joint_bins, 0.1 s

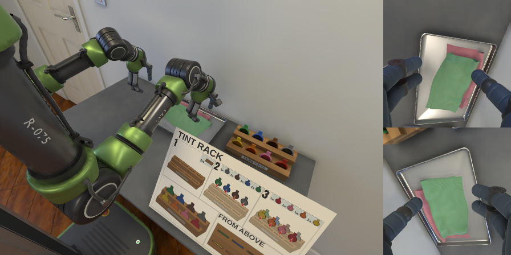R joints -3 -5 114 -12 -59 -161, 535 -220 188, 21 0 -98, -95 23 -20, 61, tips 0 -40 145, 12 38 146, -12 38 147. L joints -24 -1 110 -25 -63 -147, 534 77 187, 21 0 -98, 97 11 21, 61, tips 0 40 146, 12 -39 147, -12 -39 147. Torso joints 748. Base. Camera 50 -463 661, 60 35 -72, 56 -82 7

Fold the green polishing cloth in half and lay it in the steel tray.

128 128 128 128 128 128 125 128 128 128 128 128 128 128 128 128 128 128 128 128 128 128 125 128 128 128 128 128 128 128 128 128 128 128 128 128
